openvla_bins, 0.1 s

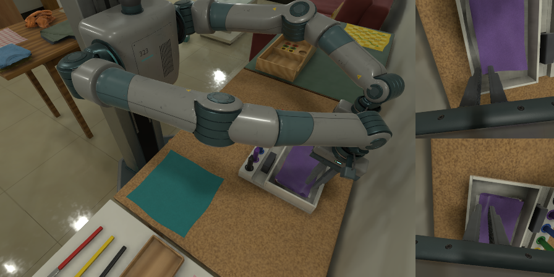R 330 136 726, -11 60 80, -83 -50 26, 15. L 442 20 828, -11 60 80, -83 -50 26, 15. Base. Camera 711, 0 -66 -76

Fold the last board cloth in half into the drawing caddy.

129 119 118 124 131 125 29 128 119 118 124 133 124 30 128 128 128
